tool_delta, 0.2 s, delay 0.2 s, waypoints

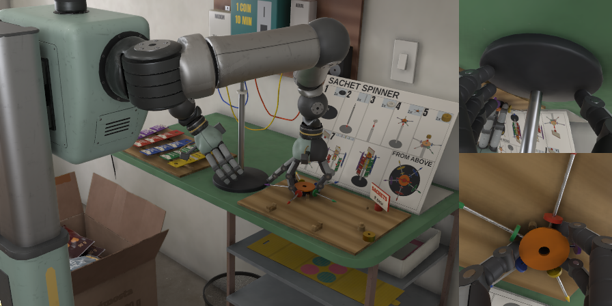R 215 654 1392, 1 100 0, -97 1 23, 110, tips 0 -24 144, 23 28 147, 0 104 127, -23 30 147. L 12 645 1493, 61 79 -8, -1 11 99, 95, tips 0 57 145, 23 -56 147, 0 -55 147, -23 -55 147. Base. Camera 682, 0 37 93, 100 0 0

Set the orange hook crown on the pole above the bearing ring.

R499500487500500500496t500504501i500494499m500500500r500498500 L507500504502502498499t500499501i500500499m500499500r500499500 B500501500
